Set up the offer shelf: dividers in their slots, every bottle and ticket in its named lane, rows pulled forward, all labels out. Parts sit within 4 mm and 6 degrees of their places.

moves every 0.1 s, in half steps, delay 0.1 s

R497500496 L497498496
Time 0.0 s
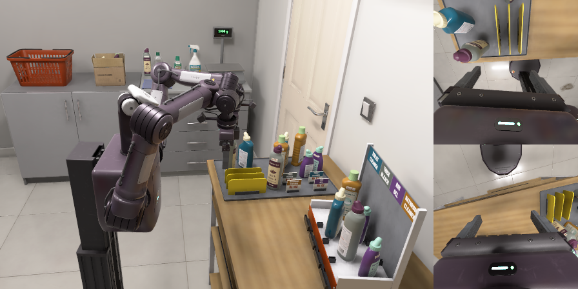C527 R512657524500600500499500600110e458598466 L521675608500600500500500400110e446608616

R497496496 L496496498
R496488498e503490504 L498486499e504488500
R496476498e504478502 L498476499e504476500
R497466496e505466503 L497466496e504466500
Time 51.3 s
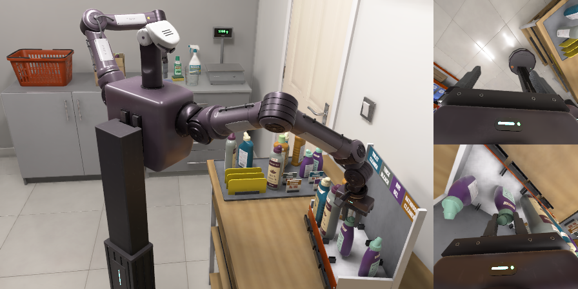C527 R620695489514598515431498572032e543589469 L430626672500600500580500440110e377559618

R496508500
R496504500
R497500499
hold
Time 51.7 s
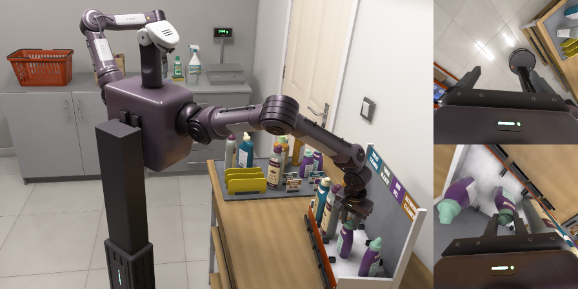C527 R620698488514598515431498572032e544590469 L429626672500600500580500440110e377559618

hold
R497498499500500500527
hold
hold
hold
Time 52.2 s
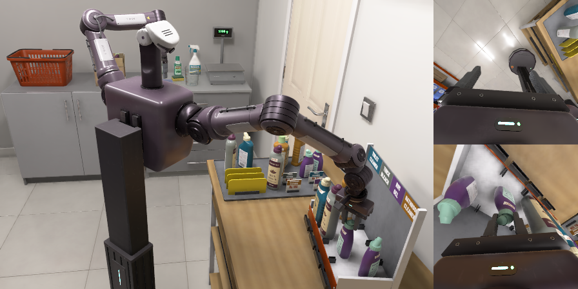C527 R620698488513598515431498572032e544590469 L430626672500600500580500440110e377559618

hold
hold
hold
hold
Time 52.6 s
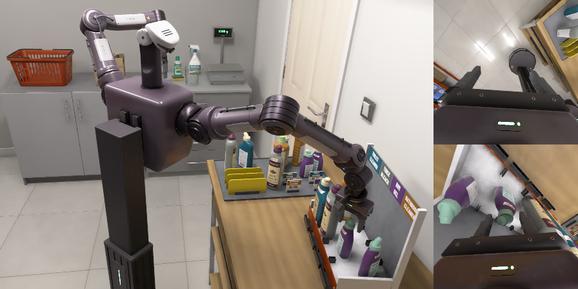C527 R620698488513598515431498572059e544590469 L430626672500600500580500440110e377559618

R496490500
R496478500
R497462499
R496448501
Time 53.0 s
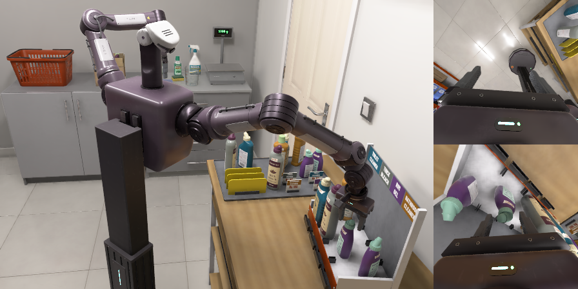C527 R620695488514598515431498572059e543589469 L430626672500600500580500440110e377559618

R496444501501500497500
R496450500504500494500
R497462499510500487500
R497476499516500481500
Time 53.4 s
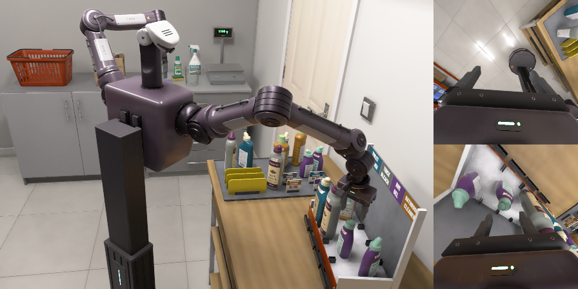C527 R620684489517597517431499572059e539584468 L429626672500600500580500440110e377559618

R498486501516502481500
R498490501514502486500
R498494501507500491500
hold
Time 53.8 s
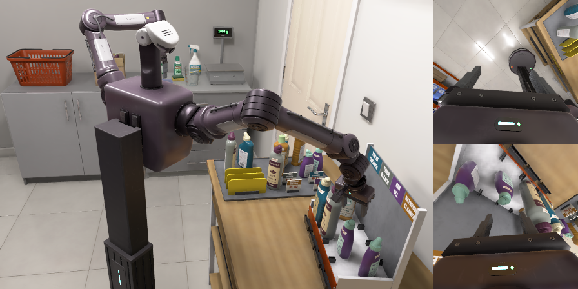C527 R620681488529592527431500573059e530584461 L429625672500600500580500440110e377559618

hold
hold
R496496500502500499500
R495496498
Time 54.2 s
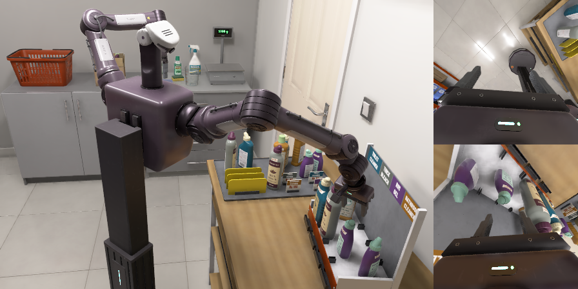C527 R621681489530591528431500572059e530584461 L430626672500600500580500440110e377559618

R495498498500500500500
R497498499
R498500501
R497508499
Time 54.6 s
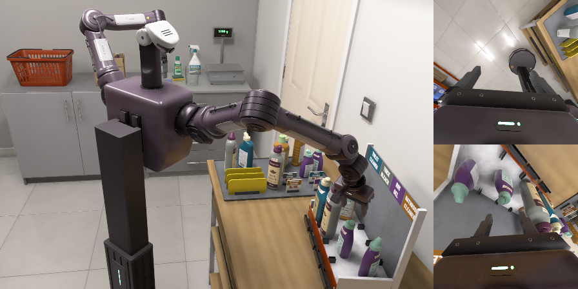C527 R621681489530591528431500572059e530584460 L429626672500600500580500440110e377559618

R497520497e510504504
R497536497
R497548499
R498548501
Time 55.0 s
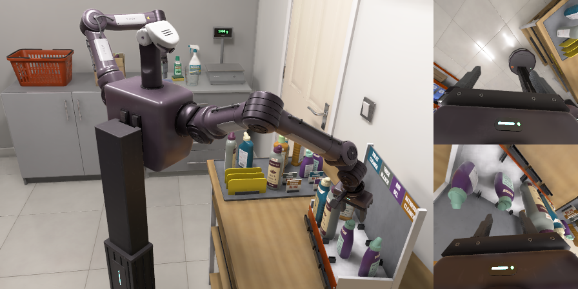C527 R621688489529591528431500572059e531586461 L430626672500600500580500440110e377559618

R497542499
R496530500
R496520500
R496510500
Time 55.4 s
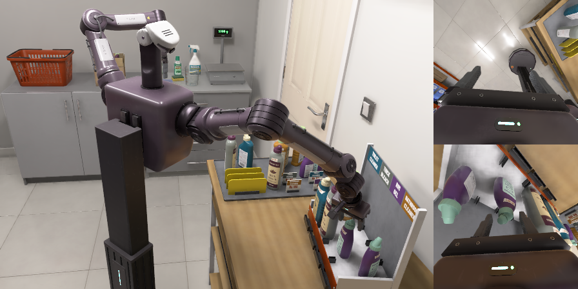C527 R621696489529591528431500572059e535590461 L430626672500600500580500440110e377559618

hold
hold
hold
R497498499500502500470
hold
